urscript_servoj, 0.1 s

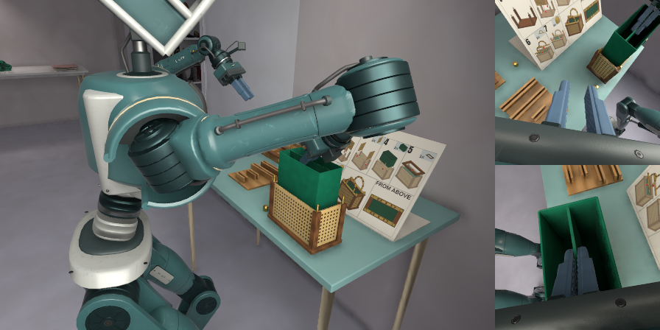R joints -64 147 59 102 -30 44 -65, 426 -7 998, -14 66 -74, 98 21 0, 4. L joints 109 97 -76 131 -64 71 -6, 354 282 1120, 50 -50 -71, -70 -71 0, 20. Torso joints 359. Base. Camera 23 -701 1321, 30 87 -40, 95 -31 2
servoj([-1.1113, 2.5699, 1.0252, 1.7835, -0.5282, 0.7666, -1.1348]) # right
rq_move(247) # right
servoj([1.9064, 1.6947, -1.3350, 2.2936, -1.1228, 1.2415, -0.0977]) # left
rq_move(208) # left
set_torso([0.359])
set_base([0.000, 0.000, 0.0000])

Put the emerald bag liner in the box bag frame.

servoj([-1.1386, 2.5727, 1.0127, 1.7847, -0.5393, 0.7419, -1.1515]) # right
rq_move(255) # right
set_base([0.000, 0.000, -0.0005])
